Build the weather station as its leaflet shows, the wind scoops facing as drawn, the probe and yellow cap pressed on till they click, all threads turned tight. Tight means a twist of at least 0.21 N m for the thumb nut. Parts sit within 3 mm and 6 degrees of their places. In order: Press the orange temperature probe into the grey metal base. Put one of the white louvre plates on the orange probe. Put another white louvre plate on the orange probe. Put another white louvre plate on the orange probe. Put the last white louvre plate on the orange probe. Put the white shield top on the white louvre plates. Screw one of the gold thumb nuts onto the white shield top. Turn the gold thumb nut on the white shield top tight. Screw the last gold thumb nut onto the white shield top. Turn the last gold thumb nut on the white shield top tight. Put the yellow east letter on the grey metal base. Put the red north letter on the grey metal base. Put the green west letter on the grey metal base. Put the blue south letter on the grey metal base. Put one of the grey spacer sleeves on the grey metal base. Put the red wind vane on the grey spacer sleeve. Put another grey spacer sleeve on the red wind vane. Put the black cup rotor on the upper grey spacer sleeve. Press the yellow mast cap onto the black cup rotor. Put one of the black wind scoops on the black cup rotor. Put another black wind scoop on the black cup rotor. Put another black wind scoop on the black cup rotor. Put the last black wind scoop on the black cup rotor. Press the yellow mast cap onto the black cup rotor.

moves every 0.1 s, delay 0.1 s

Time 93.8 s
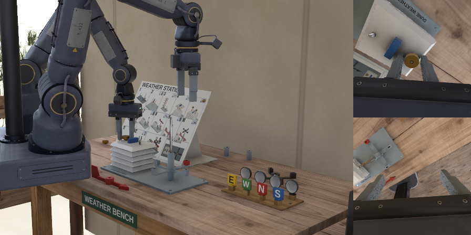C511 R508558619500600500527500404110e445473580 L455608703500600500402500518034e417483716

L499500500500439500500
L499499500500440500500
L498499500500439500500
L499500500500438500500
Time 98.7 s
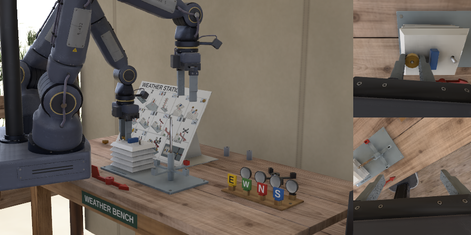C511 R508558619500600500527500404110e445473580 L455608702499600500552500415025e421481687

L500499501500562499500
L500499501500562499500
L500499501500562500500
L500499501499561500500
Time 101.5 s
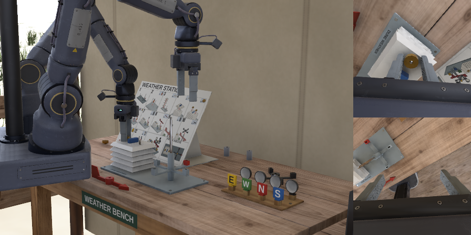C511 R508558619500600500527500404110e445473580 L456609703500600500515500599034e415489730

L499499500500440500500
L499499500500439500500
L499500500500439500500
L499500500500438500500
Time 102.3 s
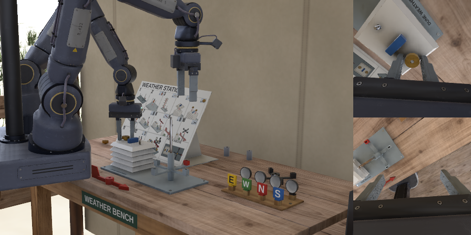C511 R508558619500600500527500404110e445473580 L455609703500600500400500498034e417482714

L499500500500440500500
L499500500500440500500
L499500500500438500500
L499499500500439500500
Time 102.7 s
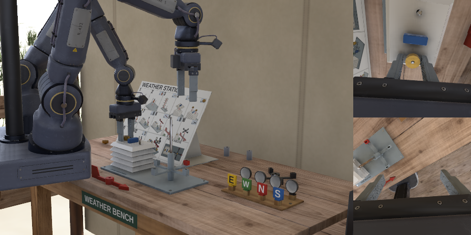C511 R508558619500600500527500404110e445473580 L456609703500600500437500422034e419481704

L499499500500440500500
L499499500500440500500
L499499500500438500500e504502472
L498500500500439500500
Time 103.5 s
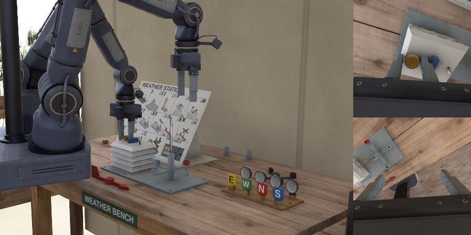C511 R508558619500600500527500404110e445473580 L456609703500600500587500451034e422482683

L499500500500439500500e505510469
L498500500500439500500
L498500500500440500500
L499500501500439499500
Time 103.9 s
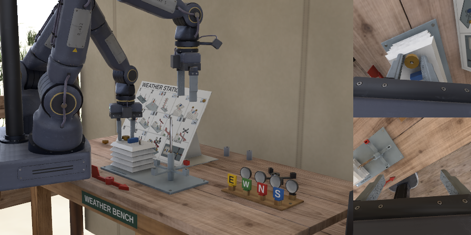C511 R508558619500600500527500404110e445473580 L456609703500600500593500535034e424486671

L499500501500439499500e505517470
L499499500500438500500
L499499500500440500500
L499500500500438500500
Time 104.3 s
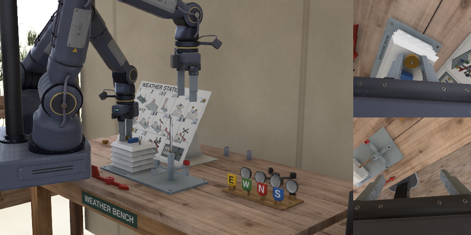C511 R508558619500600500527500404110e445473580 L456608703500600500532500595034e425493659

L498500501500443500500
L499500501500464500500
L499499500500486500500
hold
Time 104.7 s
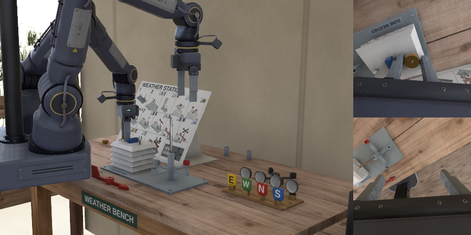C511 R508558619500600500527500404110e445473580 L456609703500600500469500595034e427499651

hold
L498500501500500500466
hold
hold
hold
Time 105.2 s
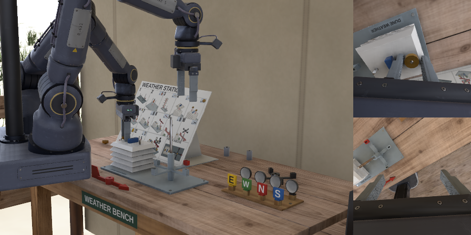C511 R508558619500600500527500404110e445473580 L456609703500600500468500595034e427499650

L499499500
hold
L499499501500504500500
L499499501500524500500e499494506
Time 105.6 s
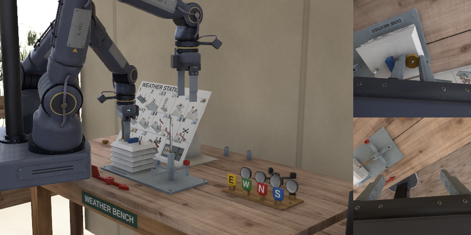C511 R508558619500600500527500404110e445473580 L456609703500600500468500595025e427499650

L499499501500546500500
L499499501500558500500
L499499501500560500500e496482524
L499499501500562500500
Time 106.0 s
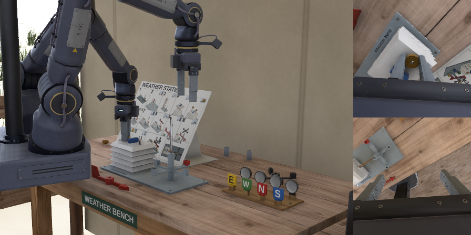C511 R508558619500600500527500404110e445473580 L456609703500600500532500595025e426495656

L499499501500560500500
L499500501499560500500
L499500501499560500500e497487529
L499499501500560500500
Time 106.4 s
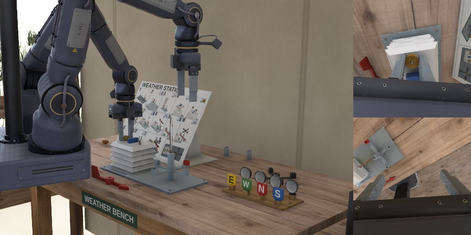C511 R508558619500600500527500404110e445473580 L455609702500600500593500538025e424487667

L499499501500561500500
L499499501500561500500
L499499501500560500500
L499499501500561500500
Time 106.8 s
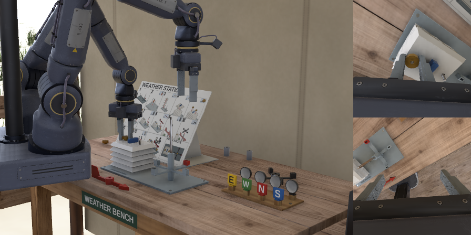C511 R508558619500600500527500404110e445473580 L455609702500600500589500455025e422483679

L499499501500561500500
L499499501500560500500
L499499501500562500500e498498525
L499499501500561500500
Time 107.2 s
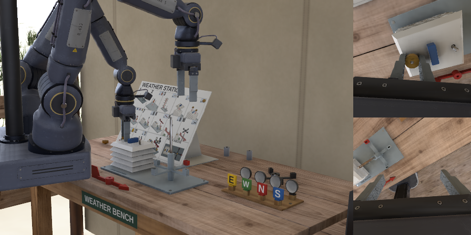C511 R508558619500600500527500404110e445473580 L455609703500600500523500403025e420481691

L500499501500561500500
L500499501500561500500
L499499501500561500500
L499499501500560500500
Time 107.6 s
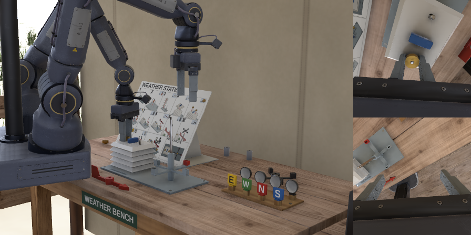C511 R508558619500600500527500404110e445473580 L455609703500600500441500419025e419480701

L499499501500561500500
L499499501500561500500e497504521
L499499501500561500500
L499499501500561500500
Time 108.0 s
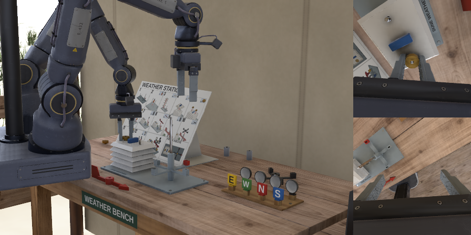C511 R508558619500600500527500404110e445473580 L455609703500600500400500493025e418482710

L499499501500560500500
L499499501500561500500
L499499501500560500500
L499499501500560500500
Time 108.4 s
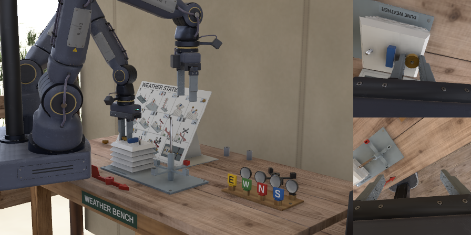C511 R508558619500600500527500404110e445473580 L456609703500600500430500571025e417484720

L499499501500561500500e498508518
L499499501500560500500
L499499501500556500500
L499499501500537500500
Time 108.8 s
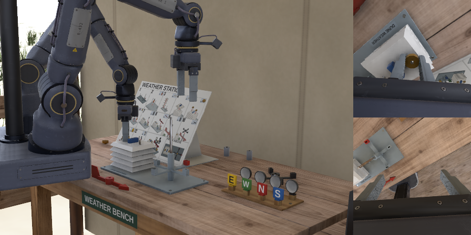C511 R508558619500600500527500404110e445473580 L456609702500600500509500600025e416488728

L499499501500514500500
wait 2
L499499501500499500510
L499499501500499500509
hold
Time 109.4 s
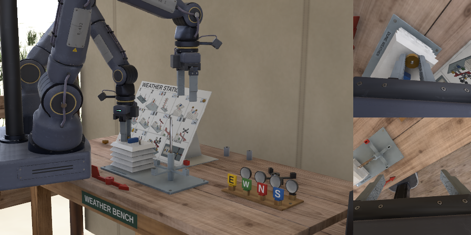C511 R508558619500600500527500404110e445473580 L456609702500600500531500595025e415489731

hold
L498500500500495500500
L498500500500475500500
L498500500500453500500
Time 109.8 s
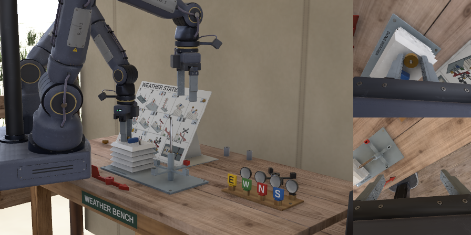C511 R508558620500600500527500404110e445473580 L456609703500600500528500596034e415489731

L498500499500442500500
L499499499500438500500
L499499500500437500500e503491476
L499499500500437500500
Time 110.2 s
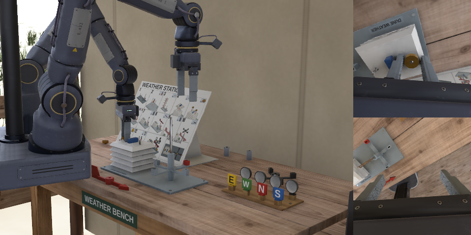C511 R508558619500600500527500404110e445473580 L455609703500600500456500590034e416486724

L499499500500438500500
L499500500500439500500
L499500500500438500500
L499500500500438500500
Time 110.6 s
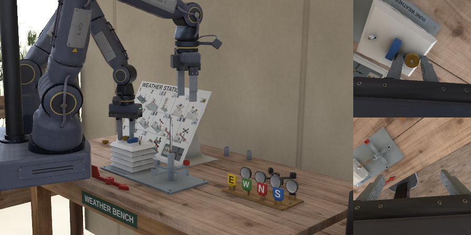C511 R508558619500600500527500404110e445473580 L456609703500600500403500523034e417483715

L499499500500439500500
L499499500500439501500e505497473
L499500500500440501500
L499500500500438500500
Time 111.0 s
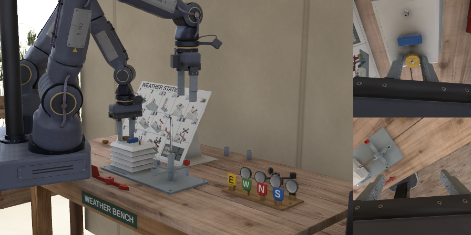C511 R508558619500600500527500404110e445473580 L456609703500600500415500448034e418481705

L498499500500438500500
L498499500500439500500
L499500500500439500500
L499500500500438500500
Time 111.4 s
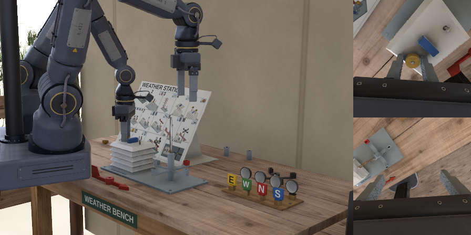C511 R508558619500600500527500404110e445473580 L455609703500600500497500400034e420481695

L499500500500438500500
L499499500500439500500
L499499500500438500500e505507469
L499499500500440500500
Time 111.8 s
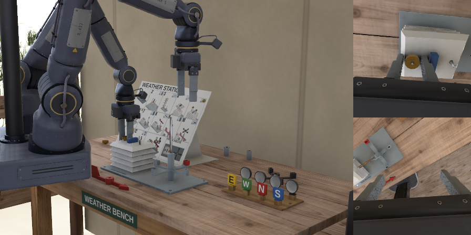C511 R508558619500600500527500404110e445473580 L456609703500600500576500435034e422482685

L499500500500439500500
L499500500500438500500
L499500500500438500500
L499499500500439500500
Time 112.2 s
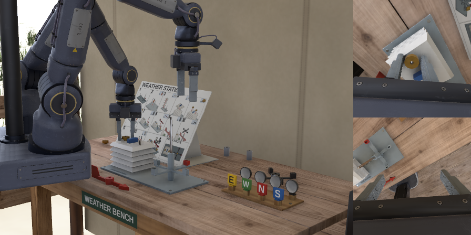C511 R508558619500600500527500404110e445473580 L456609703500600500599500516034e424486672

L499499500500438500500e505517469
L498500500500438500500
L498500500500438500500
L498500501500437500500
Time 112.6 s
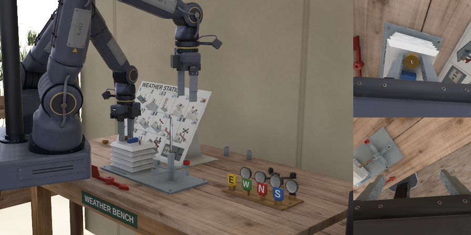C511 R508558619500600500527500404110e445473580 L456609703500600500551500586034e425492660

L499500501500439500500e505521475
L499500501500442500500
L499499500500463500500
L499499500500486500500
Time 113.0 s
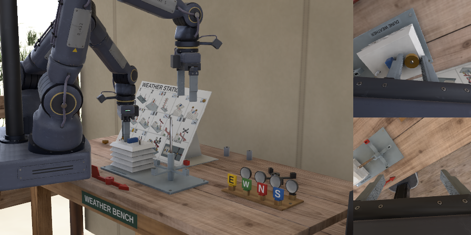C511 R508558619500600500527500404110e445473580 L456609703500600500467500594034e427500650

hold
hold
L498500501500500500466
hold
hold
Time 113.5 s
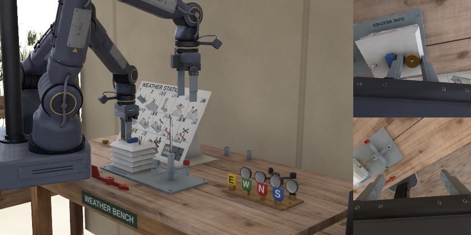C511 R508558619500600500527500404110e445473580 L456609703500600500455500589034e427501649

L499499500
hold
hold
L499499501501504499500
L499499501501523499500
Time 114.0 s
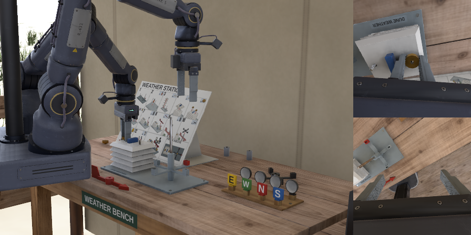C511 R508558619500600500527500404110e445473580 L456609703500600499455500589025e428501649

L499499501500545500500
L499499501500556500500e497484519
L499499501500557500500
L499499501500558500500
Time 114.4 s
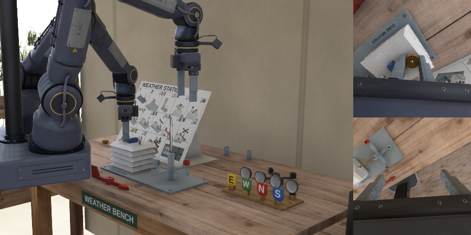C511 R508558619500600500527500404110e445473580 L456609703500600500505500600025e426496654

L499499501500558500500
L499499501500559500500
L499499501500559500500e496486526
L499499501500558500500
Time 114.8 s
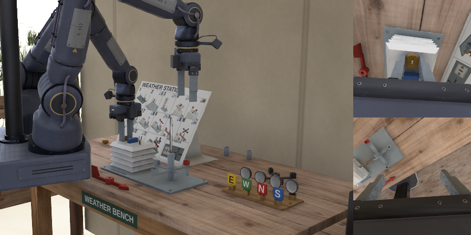C511 R508558619500600500527500404110e445473580 L456609702500600500578500563025e425489665

L499499501500559500500
L499499502500558500500
L499499502499559500500
L499499502499558500500
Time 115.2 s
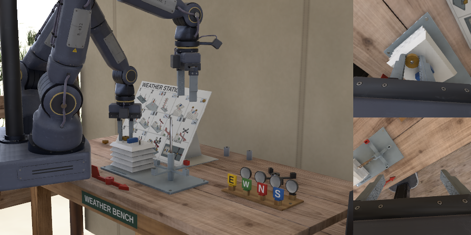C511 R508558619500600500527500404110e445473580 L455609702500600500599500485025e423484676

L499499501500558500500e497495524
L499499501500559500500
L500499501500558500500
L500499501500558500500
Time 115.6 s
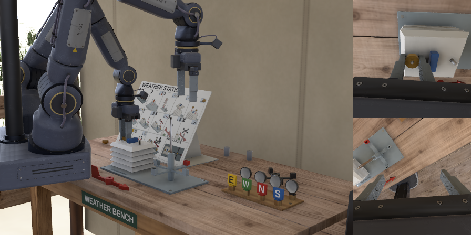C511 R508558619500600500527500404110e445473580 L455609702500600500556500417025e421481687

L500499501500558500500
L500499501500559500500
L499499501500558500500
L499499501500558500500e497501522
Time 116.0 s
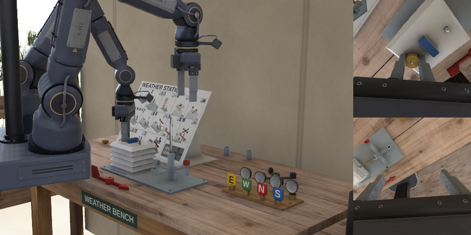C511 R508558619500600500527500404110e445473580 L455609703500600500476500403025e420481697

L499499501500559500500
L499499501500559500500
L499499501500558500500
L499499501500559500500
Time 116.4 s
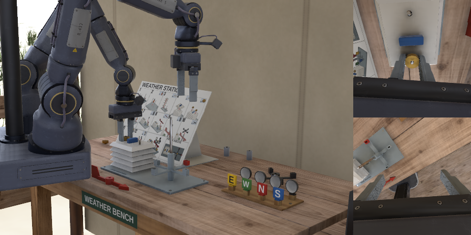C511 R508558619500600500527500404110e445473580 L455609703500600500412500452025e418481707

L499499501500558500500e498504520
L499499501500558500500
L499499501500554500500
L499499501500537500500
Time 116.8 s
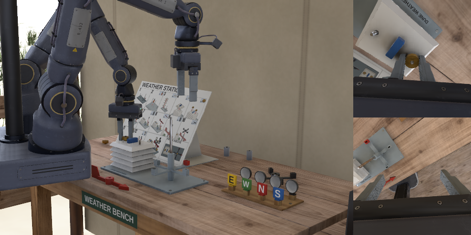C511 R508558619500600500527500404110e445473580 L455609703500600500405500532025e417483715

L499499501500516500500
hold
hold
L499499501500525500500
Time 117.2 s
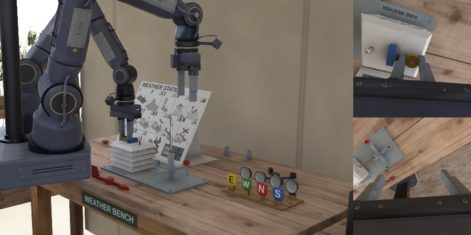C511 R508558619500600500527500404110e445473580 L456609703500600500420500560025e417484719

L499499501500545500500
L499499501500537500500
L499499501500516500500
hold
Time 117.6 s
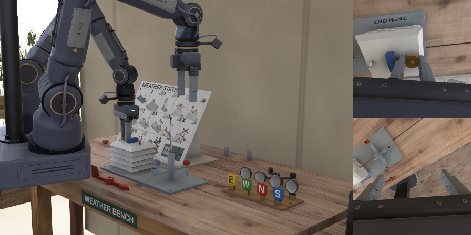C511 R508558619500600500527500404110e445473580 L456609703500600500451500587025e416486723

hold
L499499501500524499500
L499499501500544499500
L498499501500537500500
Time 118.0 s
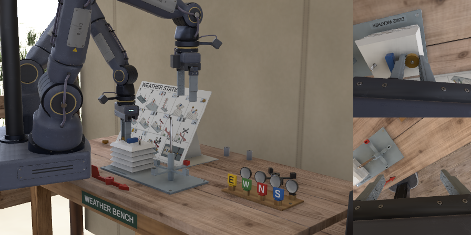C511 R508558619500600500527500404110e445473580 L456609703500600500464500593026e416486725

hold
hold
hold
L497500501501501500517
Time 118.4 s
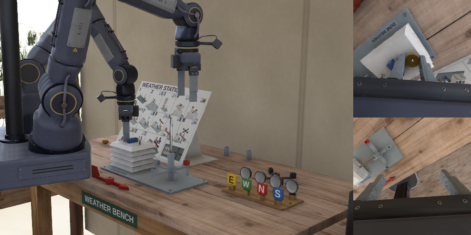C511 R508558619500600500527500404110e445473580 L456609703500600499495501600027e415488728

hold
hold
L497500501500500501500
hold
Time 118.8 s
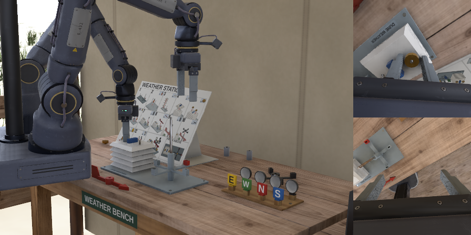C511 R508558619500600500527500404110e445473580 L456609703501600500496500600042e415488728

hold
L499498499
L499491500e494495496
L498483501500498500500e487491497
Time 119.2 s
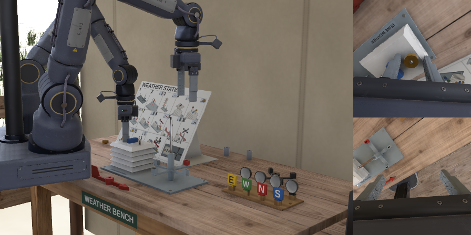C511 R508558619500600500527500404110e445473580 L456609703500600500496500600044e415488728

L495478510500488500500
L491480520500476500500
L488490531500464500500
L486501536500457500500
